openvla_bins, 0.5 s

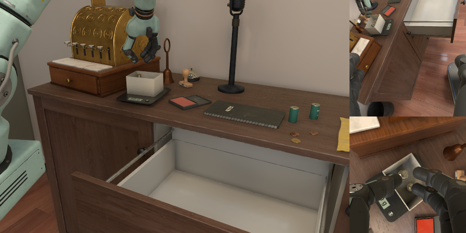R -124 -217 1119, -15 61 78, 85 -33 42, 16, tips 0 -21 176, 15 18 178, -15 18 178. L -591 -241 841, 75 54 37, -10 65 -76, 152, tips 0 92 177, 15 -91 178, -15 -91 178. Camera 645, 0 -92 -39

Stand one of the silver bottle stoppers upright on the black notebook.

117 148 158 108 117 99 24 128 129 128 128 129 129 128 129 128 128 128 128 128 128 128 255 128 128 128 128 128 128 128 128 128
